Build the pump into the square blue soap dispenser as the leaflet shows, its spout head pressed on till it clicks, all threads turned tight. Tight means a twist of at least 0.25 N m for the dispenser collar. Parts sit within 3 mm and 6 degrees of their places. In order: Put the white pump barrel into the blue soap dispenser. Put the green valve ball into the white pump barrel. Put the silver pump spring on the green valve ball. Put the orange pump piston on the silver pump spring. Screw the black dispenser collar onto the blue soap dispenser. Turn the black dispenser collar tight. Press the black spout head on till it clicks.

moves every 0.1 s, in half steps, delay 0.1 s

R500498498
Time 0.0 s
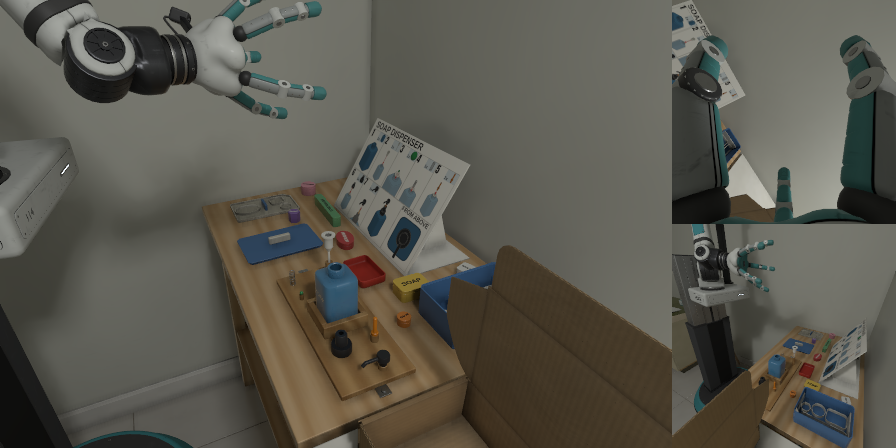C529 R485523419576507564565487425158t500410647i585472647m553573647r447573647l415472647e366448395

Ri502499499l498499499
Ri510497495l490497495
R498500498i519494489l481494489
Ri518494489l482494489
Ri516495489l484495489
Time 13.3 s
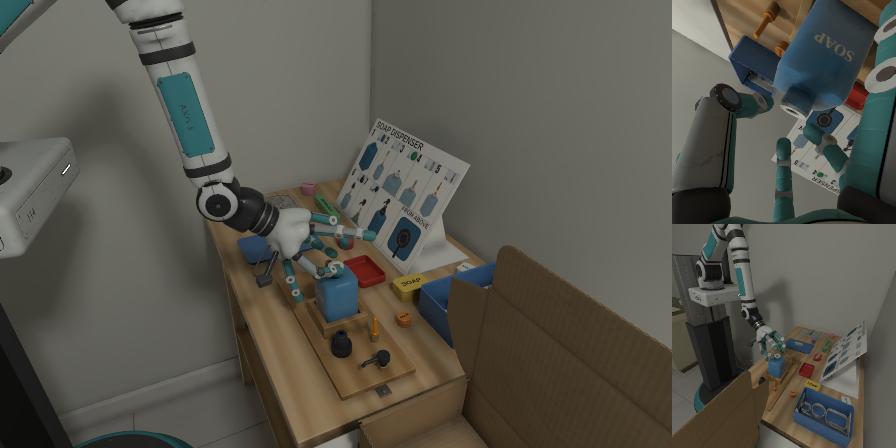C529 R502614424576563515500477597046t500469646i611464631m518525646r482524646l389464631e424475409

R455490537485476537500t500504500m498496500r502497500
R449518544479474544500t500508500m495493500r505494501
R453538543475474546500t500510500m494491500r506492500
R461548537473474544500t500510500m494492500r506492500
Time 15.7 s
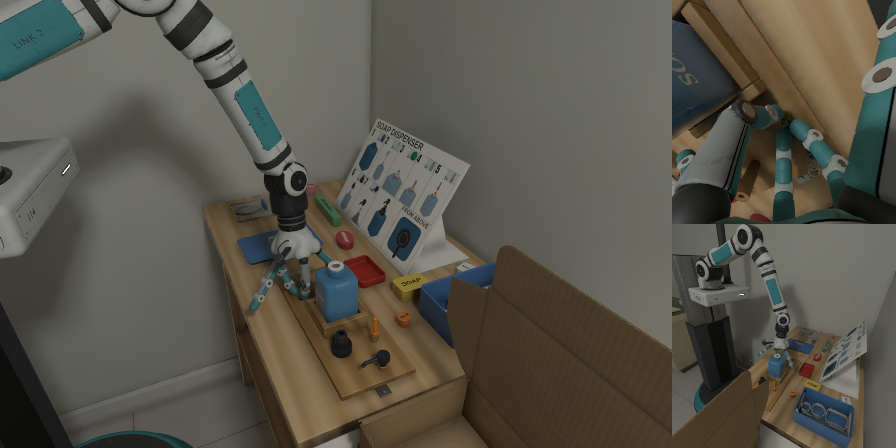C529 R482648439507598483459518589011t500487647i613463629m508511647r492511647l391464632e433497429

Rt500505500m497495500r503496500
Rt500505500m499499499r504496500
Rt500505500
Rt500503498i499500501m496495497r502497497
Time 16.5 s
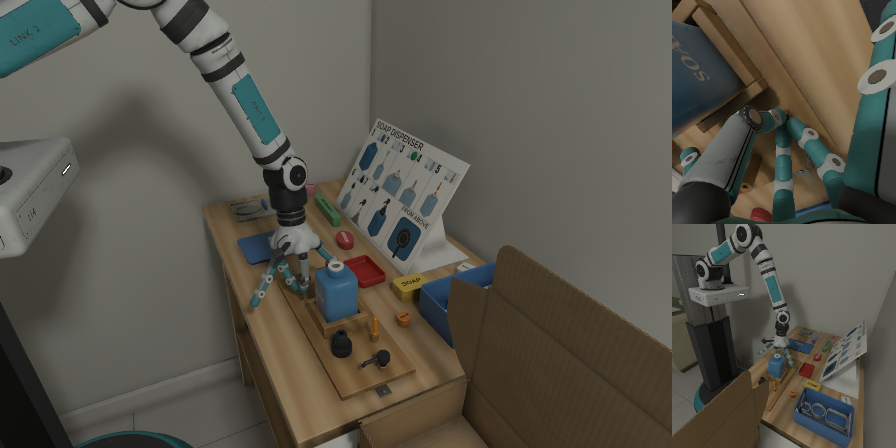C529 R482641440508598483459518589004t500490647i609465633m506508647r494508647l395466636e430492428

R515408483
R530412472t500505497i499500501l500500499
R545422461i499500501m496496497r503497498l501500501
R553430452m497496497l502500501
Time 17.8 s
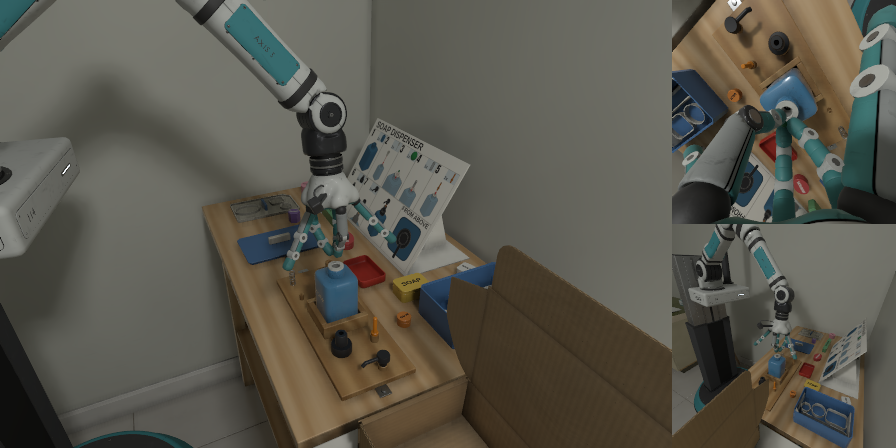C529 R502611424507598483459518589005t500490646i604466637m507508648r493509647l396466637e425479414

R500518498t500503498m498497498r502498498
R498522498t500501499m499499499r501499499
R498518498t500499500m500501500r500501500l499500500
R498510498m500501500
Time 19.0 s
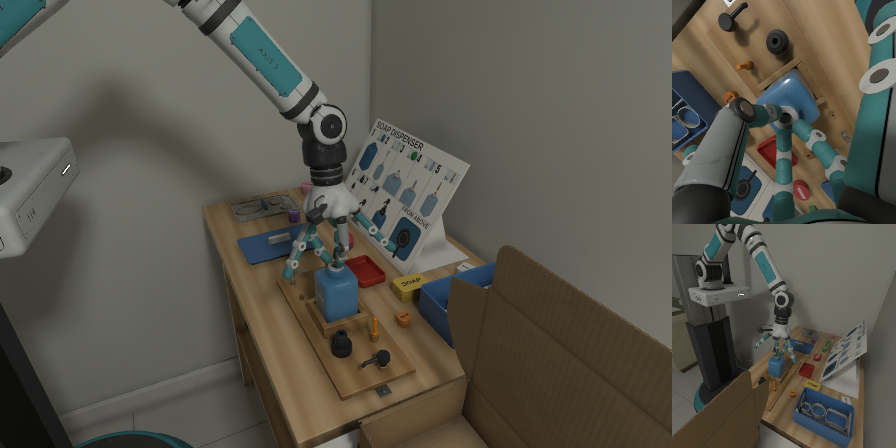C529 R502616424508598483459518589019t500483647i609464633m511514647r490514647l395465636e428482415

R498486498l493498494
R496476502i501500499
R481482517504502500500l497499497
R465500537506502502500t500498500m501501500r500501500
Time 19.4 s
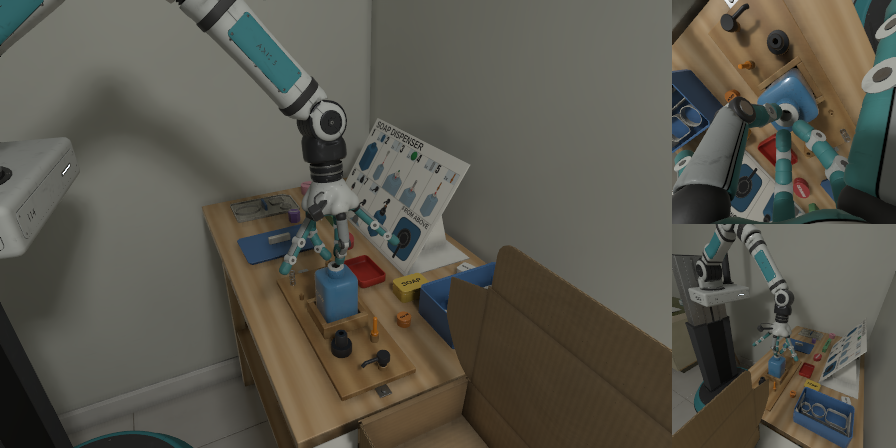C529 R502613424508598483459518589019t500483647i612463630m511515647r489514647l389464631e426480415

R450518556508504503500m501502500r499502500l499500499
R439530569510506505500t500498500l498500498
R435540575512506505500
R437548573512506505500
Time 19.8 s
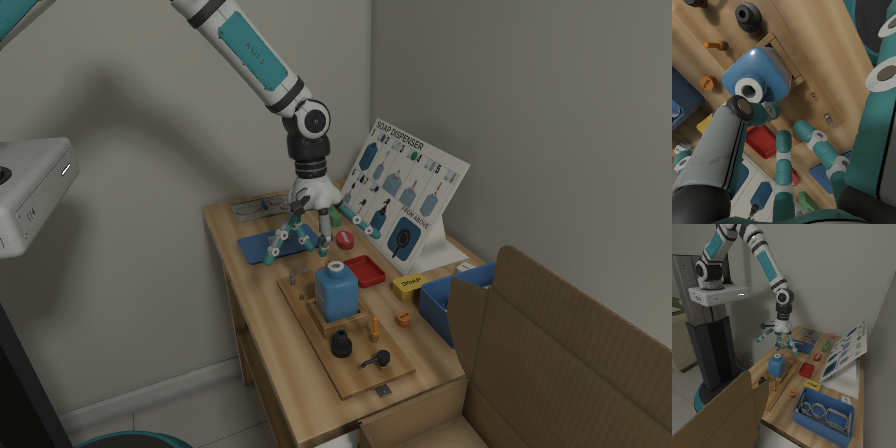C529 R491617435505599488462513591023t500481647i612463629m511516647r489515647l389464631e424479419

R441556566512506505500l497499497
R446558556512506505500
R463550537510504503500
R481538517508502501500
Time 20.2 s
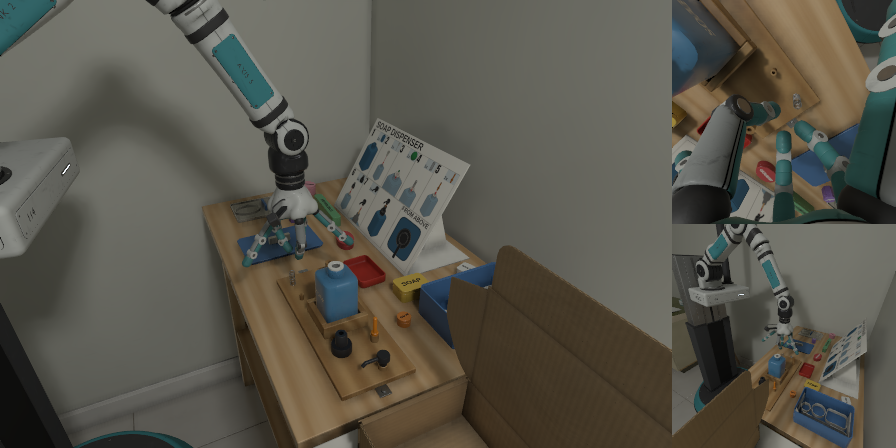C529 R477630451501600497466503594024t500480647i613463629m512516647r488516647l389464631e425484428

R494520504
hold
hold
hold
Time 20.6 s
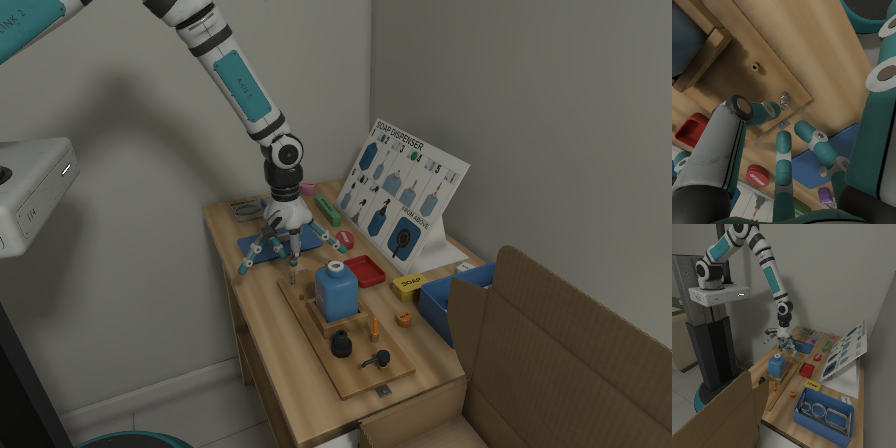C529 R476634453500600500466500594024t500480647i613463629m512516647r488516647l388464630e426486428

R498510498
R498524498
R498534498
R498536498
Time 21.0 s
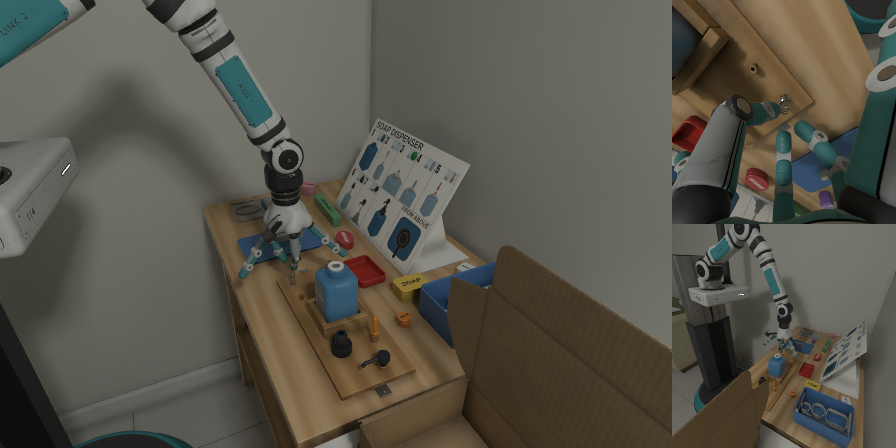C529 R476638453500600500466500594024t500480647i613463629m512516647r488516647l388464630e427488429

R498530496
R498518498t500502500m499498500r502498500l499499499
R498508498t500505500m497495500r504495500
R498504498t500505500
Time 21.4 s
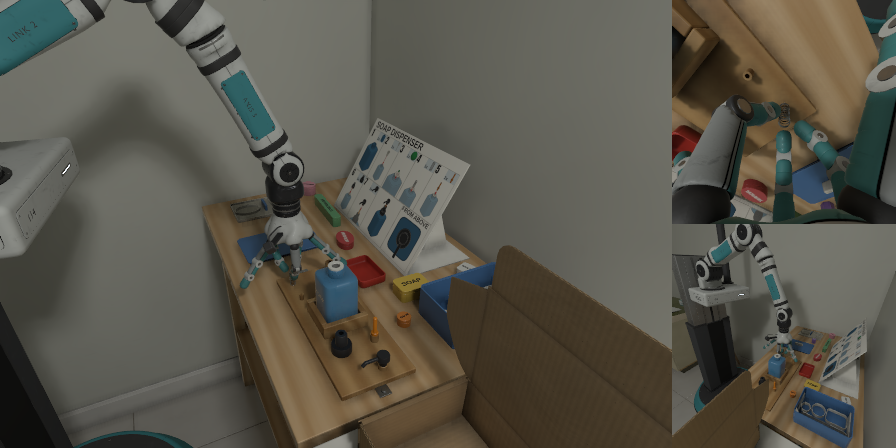C529 R476644453500600500466500594020t500482647i613463629m511515647r490514647l388463630e430493430

Rt500505500m496495499r504495499l499500499
Rt500505500m496495499r504495499
Rt500505500m497495500r503495500
Rt500502499m499498499r501498499
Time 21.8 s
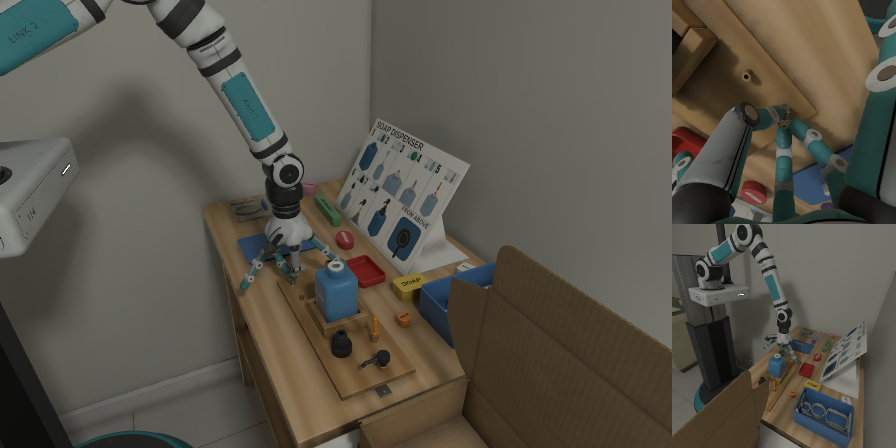C529 R476644453500600500466500594010t500487648i613463629m508511648r493510648l389464631e430493430

R500496498t500505496i496501503m497496496r503496496l501500501
R500484498t500506496i494502505r503495496l504501503
R500468496t500508496i494502505m496495497r504494497l506502505
R503442490i494502505l506502505
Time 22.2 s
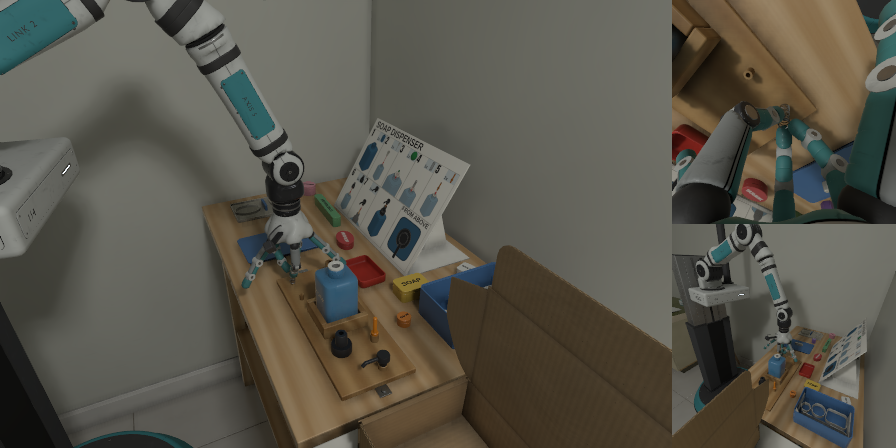C529 R476641453500600500466500594009t500487647i608465633m508510646r493510647l393465634e429490430

R511422483i494502505l506502505
R524414468i494502504l506502504
R535420455i494502504r504494496l503501502
R542428447i494502504
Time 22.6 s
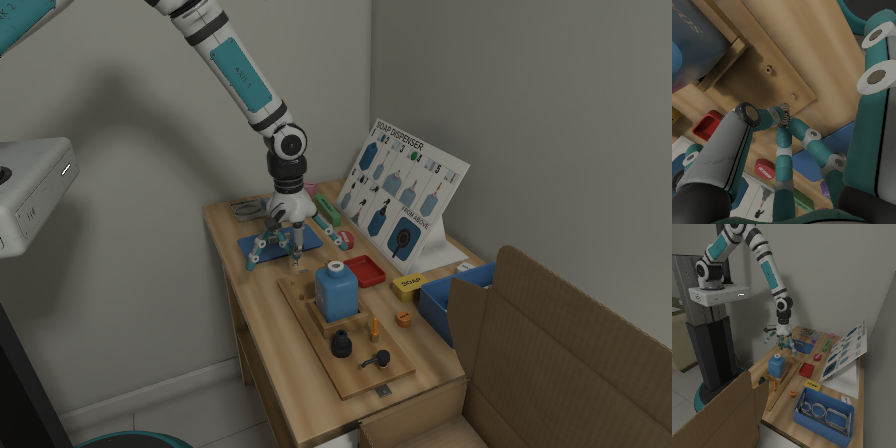C529 R481624447500600500466500594009t500487647i600467639m508510647r493510648l400467639e424480423

R548434440i494502504l503501502
R552442436
R553448432
R555456432
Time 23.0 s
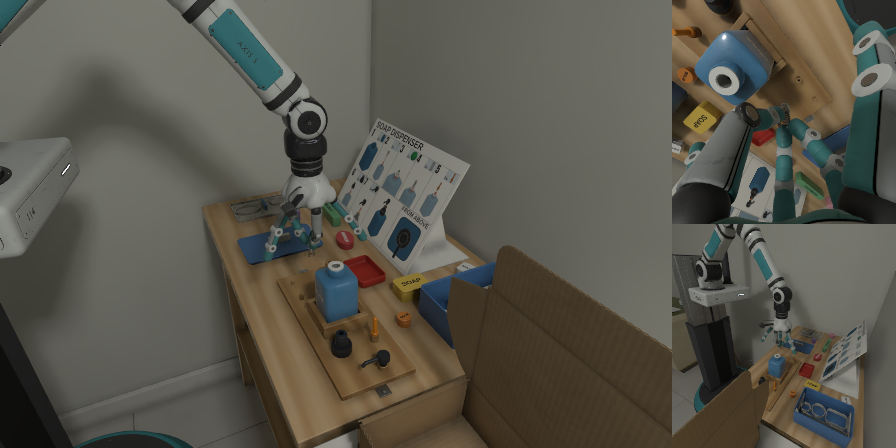C529 R492612434500600500466500594009t500487647i595469642m508510647r494510647l402468641e423476414

R552466436
R539482451
R524496468
R509502485
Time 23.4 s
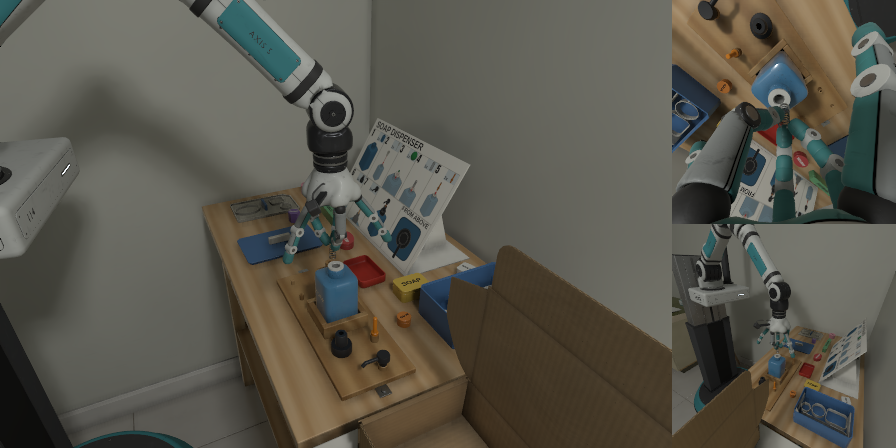C529 R501607424500600500466500594009t500487647i595469643m508510647r494510647l402468641e425477409

hold
hold
hold
hold
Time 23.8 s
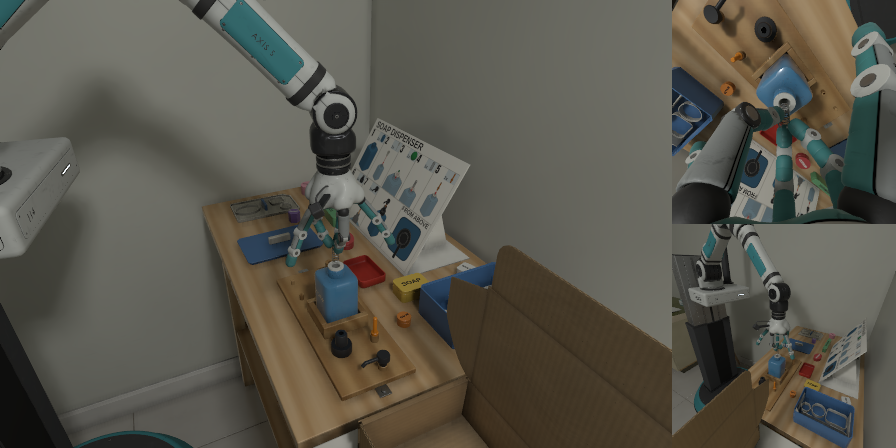C529 R502608423500600500466500594009t500487647i595469643m508510647r494510647l402468641e426478409

R498508500500500498500
R496516502
R496520500
R498520498
R500520498
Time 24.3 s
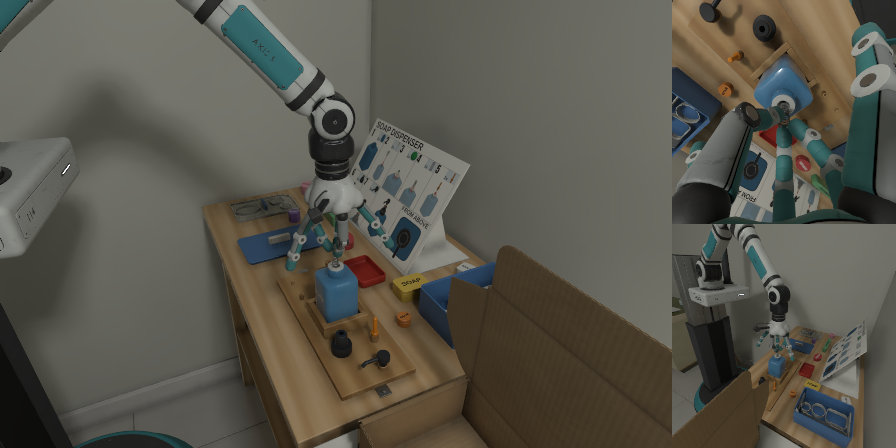C529 R502611424501600500466500594009t500487647i595469643m508510647r494510647l402468641e427480409

R498522498t500505498i499500500m497497498r502495498
R498518498t500502499m499499499r501498499
R498512498t500500499i501500500m500501500r500501500
Rt500499500i501500500m501501500
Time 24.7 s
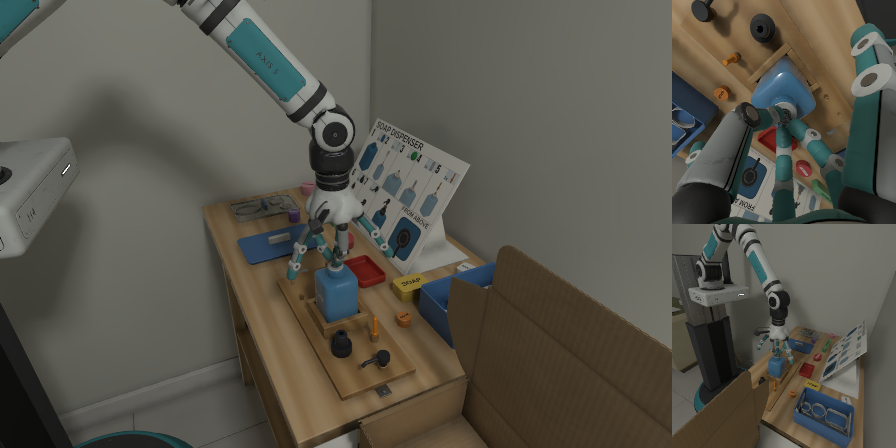C529 R502615424501600500466500594010t500486647i593469643m508510647r493510648l402468641e429482410

R498502498r500501500
Rt500499500m501501500r499501500
Rt500497500m502502500r498502500
Rt500494499i506498496m503505499r495506499l495498497
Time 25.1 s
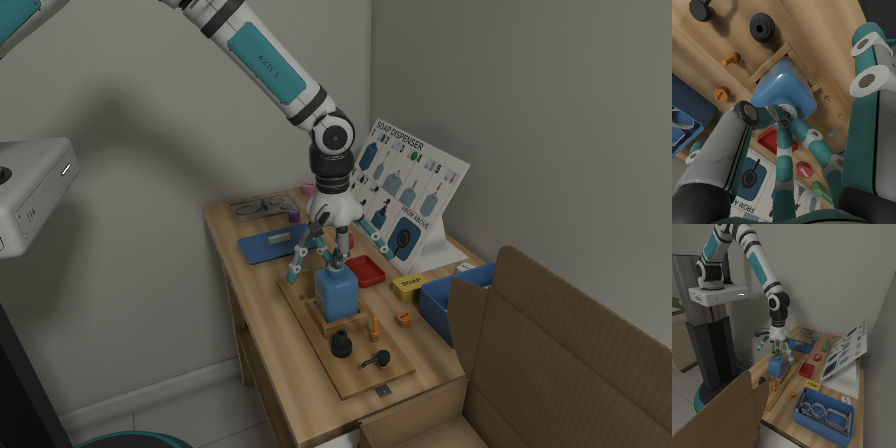C529 R502616424501600500466500594013t500485647i595469643m509512647r492512648l402468641e429482410

Rt500496499i511496492r496505499l490497493
Ri512496491m502503500
R498496498i511497491r499501500l491497493
R500484498i508498494l496499496
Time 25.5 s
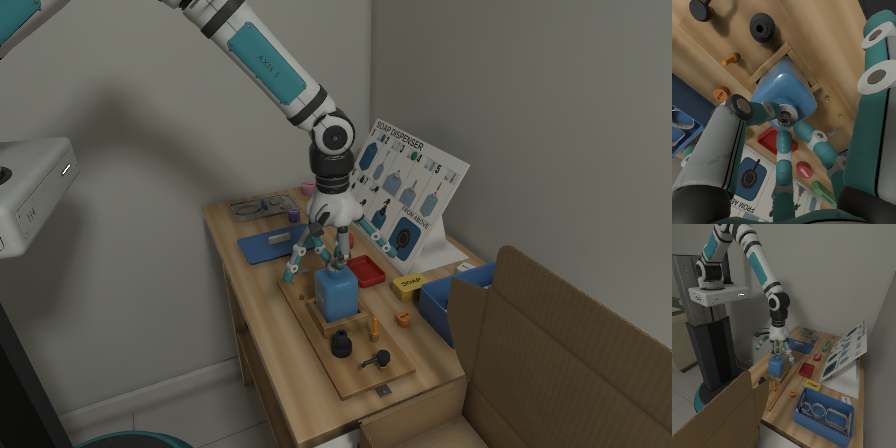C529 R502616424501600500466500594024t500480646i605466635m511516646r489516647l394465635e429482410

R504470494l496499497
R520470476500496500500i503499498l496499496
R539484459500490500500t500501500m499499500r501498500
R556512446500488500500r500499500
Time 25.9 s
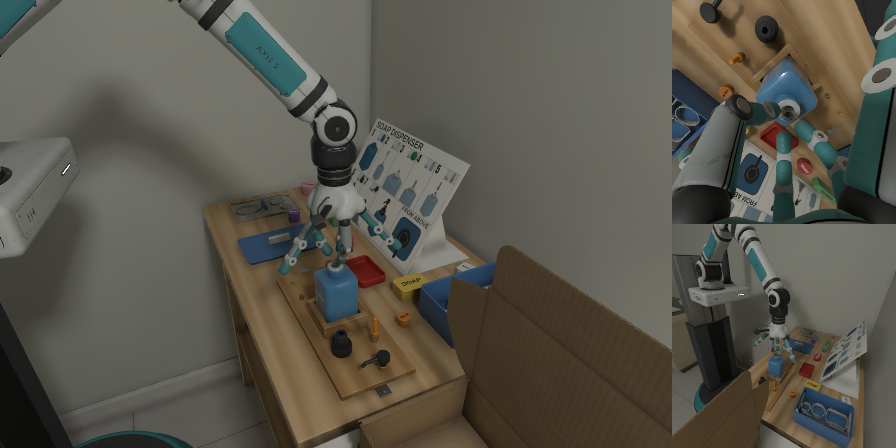C529 R505612421501600500464501593024t500480646i612464630m512516647r488516647l392465633e430482407

R566538437500486500500t500504498i499500501m497497498r502497498l497499497
R558562444500486500500t500501500i501500499m499499500r501499500l496498496
R545572455500486500500m500499500r501499500
R526562472500490500500t500502499i499500500m499498499r502498499l498499498
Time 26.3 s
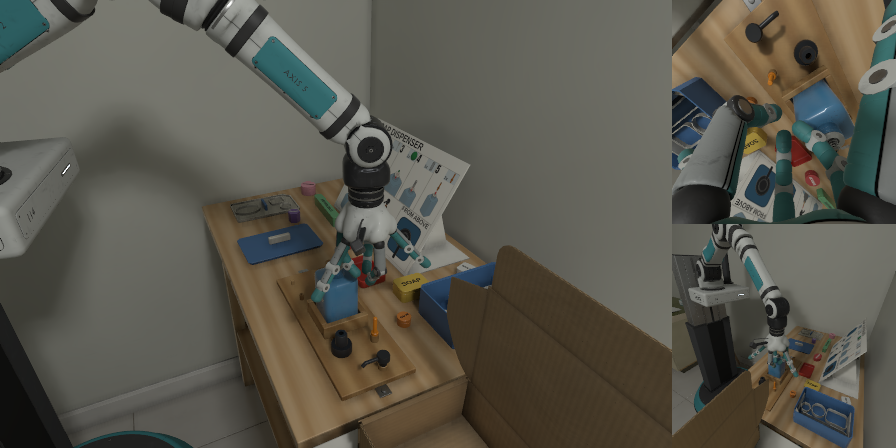C529 R518621409500600500455500589019t500483646i611464631m510514646r490514646l391464633e439497402

R511542487500492500500t500500501i502499498m500499500r500499500l497499497
R500520498t500500501i502499498
R498504500t500503499i501500499m498498499r502498499l498500499
Rt500501500i502499498m500501500r501500500l497499497
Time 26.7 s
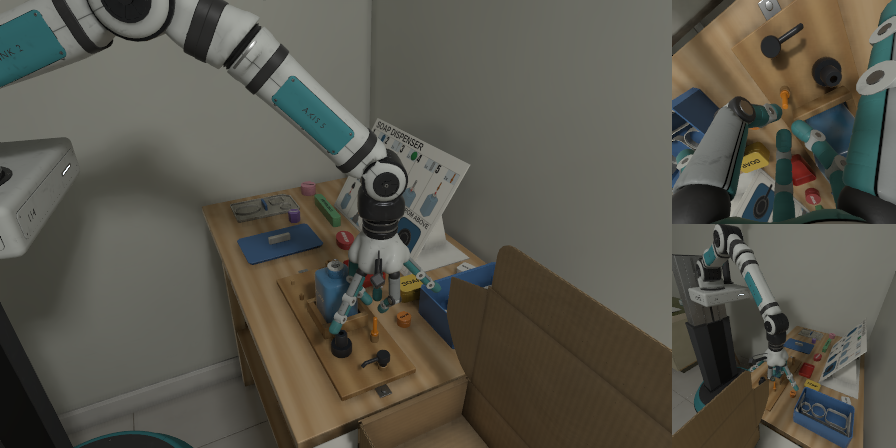C529 R520630407499600500450500587018t500483647i611464631m510513646r490513646l391464632e442502402

Rm500500501r500500501l497499497
R498502498r499501501
R498514498
R496526498
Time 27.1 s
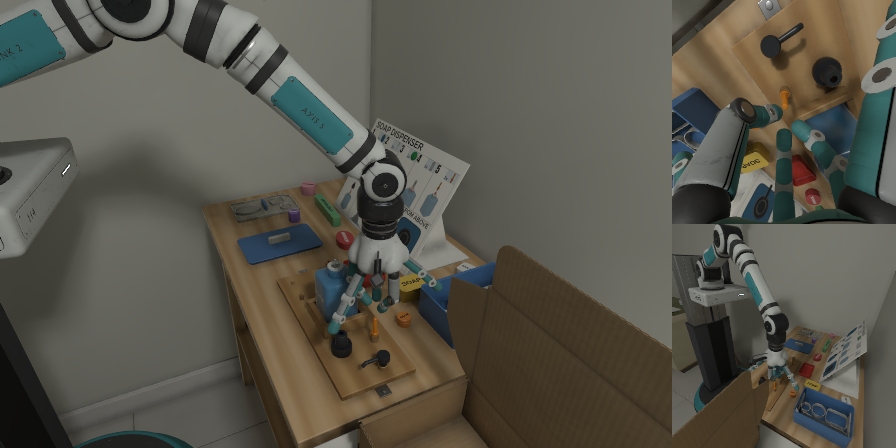C529 R521630407500600500451500587017t500484646i613463629m510513647r490513647l388463630e442503402

R496534498
R498536498
R498530500
R498518500t500502500m498498500r501498500
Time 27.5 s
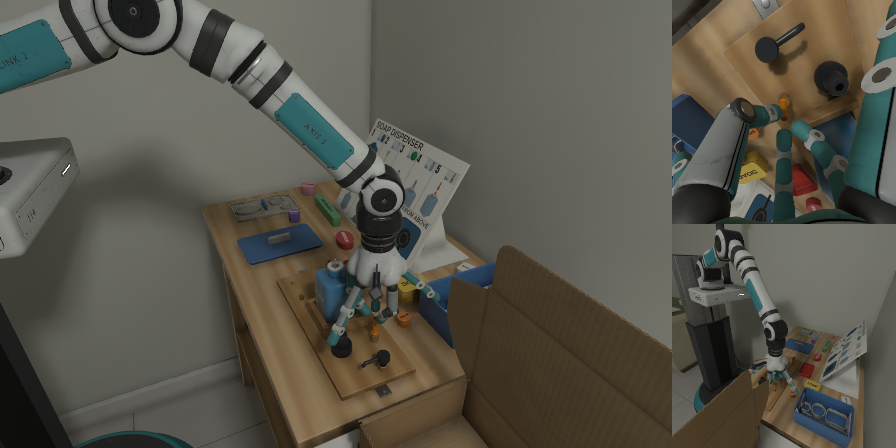C529 R520638407500600500451500587017t500484646i613463629m510513647r490513647l388463629e444508402

R498508498t500505500m497495500r503496500
R498504498m496495500r503496500
Rt500505500m496495499r503496500
Rt500505500m496494500r503495500
